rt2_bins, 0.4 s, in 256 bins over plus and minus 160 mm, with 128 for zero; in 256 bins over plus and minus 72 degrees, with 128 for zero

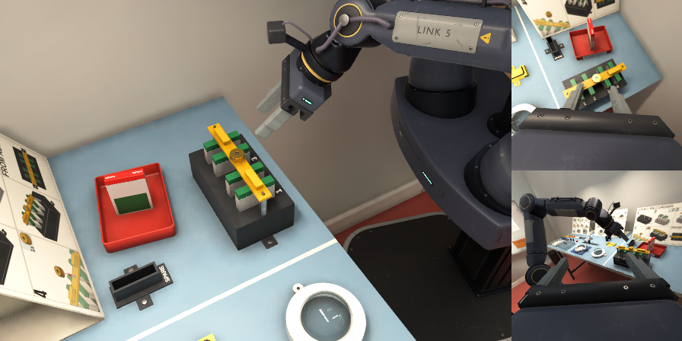R 222 -141 1185, 55 82 -15, 81 -57 -13, 110. L 519 58 1063, 58 -18 -80, -28 -96 1, 50. Camera 653 658 1603, -13 -67 -73, -97 22 -3

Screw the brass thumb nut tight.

0 127 128 128 128 128 128 0 107 135 145 120 104 129 140
